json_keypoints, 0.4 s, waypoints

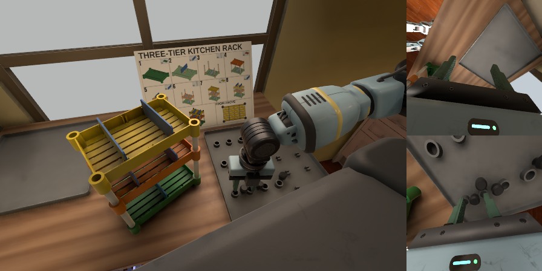R 313 -261 41, 0 0 -100, -39 -92 0, 42. L 520 339 274, 1 0 -100, 95 30 1, 80. Base. Camera 106 -33 546, 64 -29 -71, -41 -91 0
{"right": {"points": [313.5, -261.2, 161.0, 325.6, -232.5, 41.0, 301.2, -289.9, 41.0]}, "left": {"points": [519.3, 338.9, 394.3, 567.6, 354.4, 274.6, 472.1, 323.9, 274.1]}, "base": [0.0, 0.0, 0.000]}

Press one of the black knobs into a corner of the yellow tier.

{"right": {"points": [312.6, -260.8, 157.0, 316.9, -250.5, 37.0, 308.1, -271.1, 37.0]}, "left": {"points": [519.1, 339.0, 394.1, 567.5, 354.5, 274.4, 472.0, 324.0, 273.9]}}
